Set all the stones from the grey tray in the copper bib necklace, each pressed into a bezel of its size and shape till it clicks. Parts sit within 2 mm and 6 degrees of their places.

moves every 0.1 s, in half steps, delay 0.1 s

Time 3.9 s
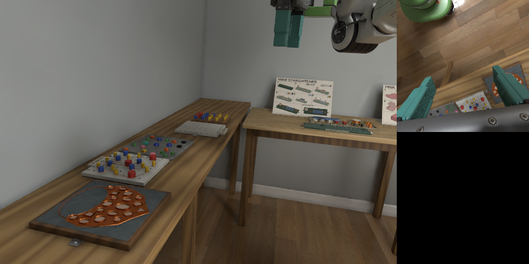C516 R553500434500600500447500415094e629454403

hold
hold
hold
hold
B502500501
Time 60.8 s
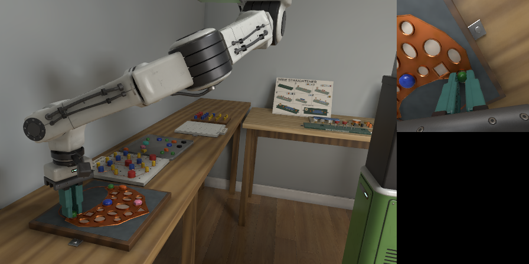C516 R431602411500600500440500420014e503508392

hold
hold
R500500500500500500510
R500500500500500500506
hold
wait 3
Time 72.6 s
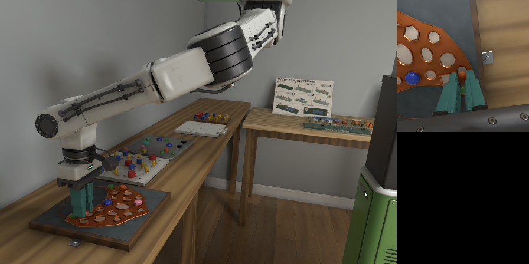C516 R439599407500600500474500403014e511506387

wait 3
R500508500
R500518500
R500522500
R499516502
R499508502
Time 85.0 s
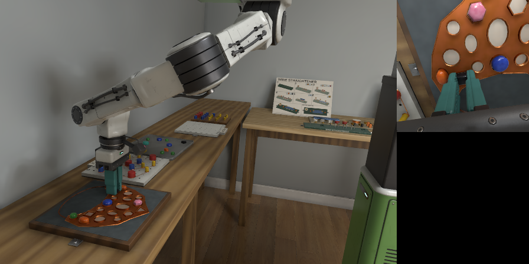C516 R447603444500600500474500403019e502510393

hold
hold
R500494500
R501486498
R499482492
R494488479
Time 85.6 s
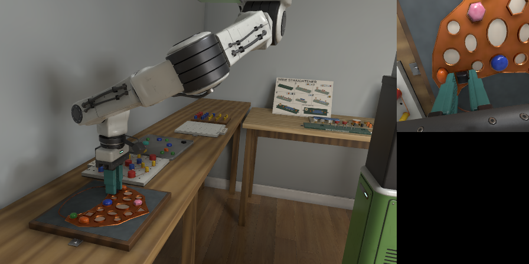C516 R447602444500600500474500403022e502510393

R493500478
R496510489
R501516498
R500516500
R500520500
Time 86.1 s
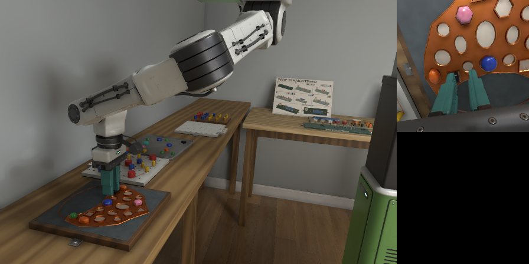C516 R446602440500600500474500403022e503509392

R502518501500500500500
hold
hold
R500502500497500500503
R500488506
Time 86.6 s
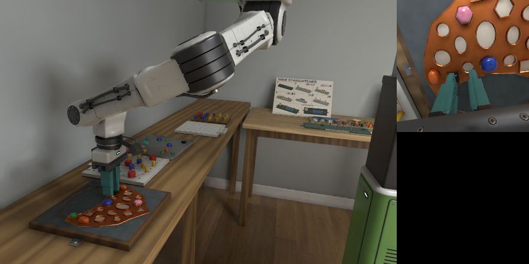C516 R446602440500600501474501403021e504510392

R508472531499502502500e485480502
R515462561500504500500
R520466587500506500500
R522474602500508500500
R524484609500508500500e443508541
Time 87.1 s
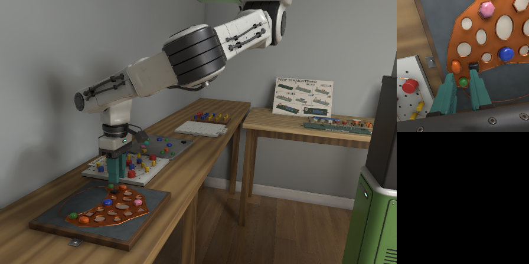C516 R448596452500600500472500404025e499507394

R524494609500508500500e439514548
R526498610500508500500e438520555
R526500610500508500500e437524562
R526500610500506500500e439526569
R526500610500506500500e441526576
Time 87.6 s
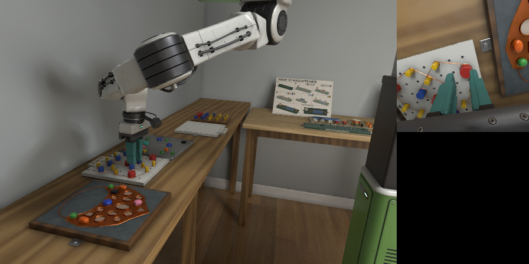C516 R455594481500600500465500406025e483511407

R526498610500508500500e443524583
R526500610500508500500e446524589
R524500609500508500500e451524592
R524500609501508498500e458524596
R525506607501508498500e464522602
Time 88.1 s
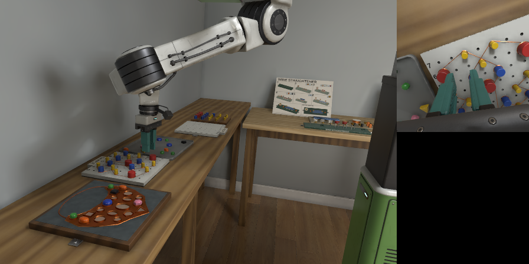C516 R461594510500600499459499409025e468518430

R525514607502506501500e473524601
R522526599502506501500e481526598
R520534584500506500500
R514534563500506500500
R511528545
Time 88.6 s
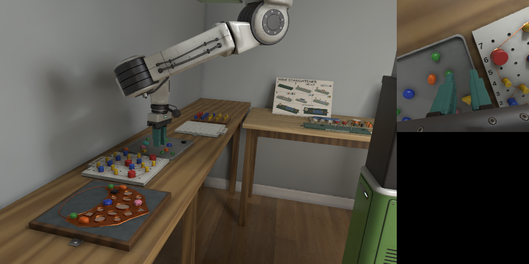C516 R467599537500600499453500412025e461524456

R504516522502502501500
hold
R500500500
hold
R500502500
R500512500
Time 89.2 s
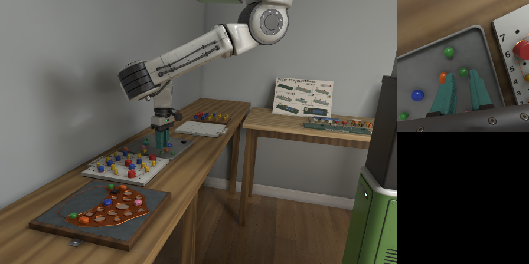C516 R469603543500600500451500413025e462527462

R501524498
R501524498
R498518499
R500510500
hold
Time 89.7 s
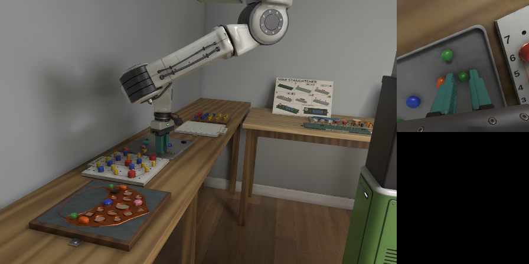C516 R469608543500600500451500413025e463529462

hold
hold
R500498500500500500476
hold
hold
R500500500
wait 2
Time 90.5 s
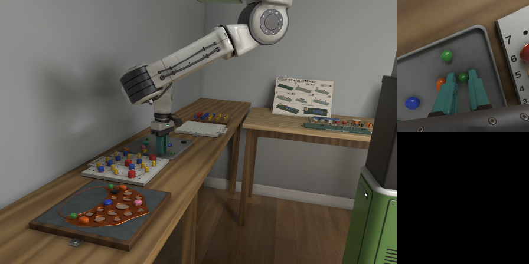C516 R469608543500600500451500413017e463530462

hold
hold
R500492500
R500476500
R498462487500504500500e489474485
R493454462500512500500e489464461
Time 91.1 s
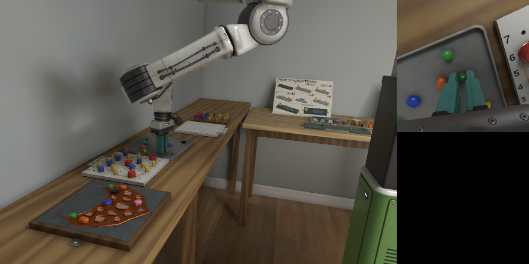C516 R469606543500600500451500413014e463529462

R489454437500518500500e493462435
R485456417500522500500e500460418
R483466408498524499500e508460409
R481478401498524499500e517462405
R482490399498524499500e524464406
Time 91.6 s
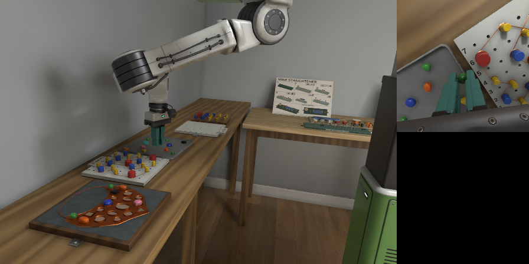C516 R465595526500600500438500422014e462519445

R481496398500524500500e532466406
R481500398500524500500e537466413
R481500398500526500500e540464418
R479498399500526500500
R481500398500524500500
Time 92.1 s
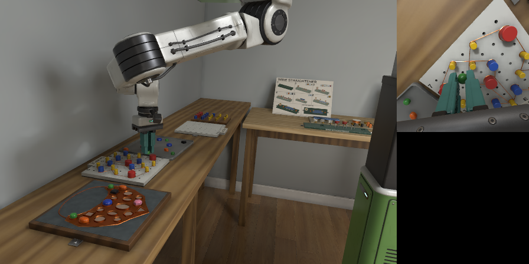C516 R460594498500600500422500438014e471509420

R481500398498524499500
R481500398497524500500e550464437
R481500398499524502500
R481500398500524500500e568492440
R481502398500526500500e569496446
